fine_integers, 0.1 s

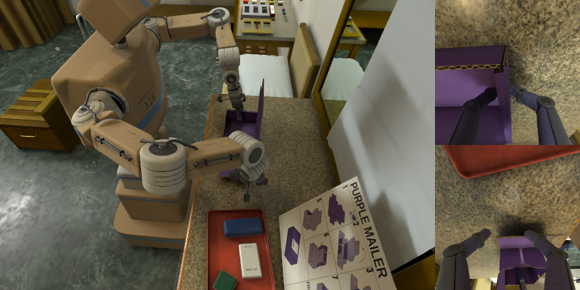R 472 -251 56, 2 39 -92, -99 12 3, 60, tips 0 -38 146, 0 38 147. L 449 109 20, 26 -4 -97, 6 100 -2, 2, tips 0 10 143, 0 -9 144. Base. Camera 411 -737 785, -6 66 -75, 100 9 0
47178,-25114,5572,-18698,21312,4175,6026,0,-3843,14604,0,3843,14669,44878,10912,2019,765,28790,-467,240,0,955,14336,0,-945,14382,0,0,0

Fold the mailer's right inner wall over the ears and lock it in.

47162,-23645,7665,-18011,20730,5190,6156,0,-3868,14608,0,3994,14748,44852,10676,1921,781,28796,-529,14,0,-1456,12868,0,2445,12178,16,3,-2
